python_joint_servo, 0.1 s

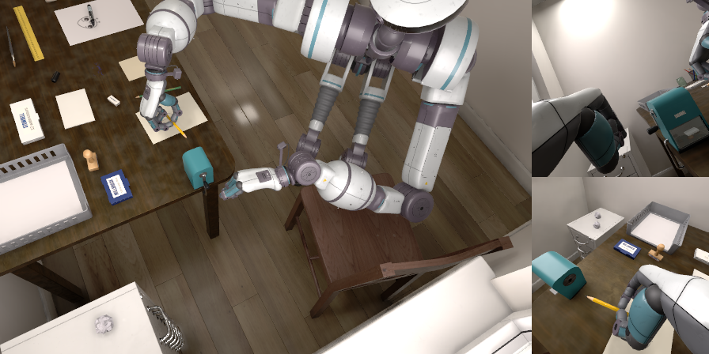R joints -12 62 61 122 80 -84 48, 469 -572 78, -12 44 -89, 80 -49 -35, 0, tips 25 45 133, 28 65 136, 9 56 79. L joints 79 11 -62 113 9 -46 41, 661 -320 86, 37 -58 -73, -52 52 -67, 0, tips 29 -54 100, 26 -60 154, 8 -54 93. Torso joints 272. Camera 1122 -162 1147, -47 -5 -88, -29 95 10
right.servo_j([-0.210, 1.088, 1.069, 2.131, 1.389, -1.472, 0.835])
right.gripper.move(0.000)
right.move_thumb(0.025, 0.045, 0.133)
right.move_index(0.028, 0.065, 0.136)
right.move_middle(0.009, 0.056, 0.079)
left.servo_j([1.373, 0.193, -1.082, 1.969, 0.157, -0.798, 0.714])
left.gripper.move(0.000)
left.move_thumb(0.029, -0.054, 0.100)
left.move_index(0.026, -0.060, 0.154)
left.move_middle(0.008, -0.054, 0.093)
torso.move(0.272)

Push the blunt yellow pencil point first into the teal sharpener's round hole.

right.servo_j([-0.224, 1.088, 1.085, 2.164, 1.361, -1.541, 1.003])
right.move_thumb(0.025, 0.049, 0.131)
right.move_index(0.029, 0.061, 0.133)
left.move_thumb(0.029, -0.055, 0.100)
left.move_index(0.026, -0.059, 0.154)
left.move_middle(0.008, -0.054, 0.094)
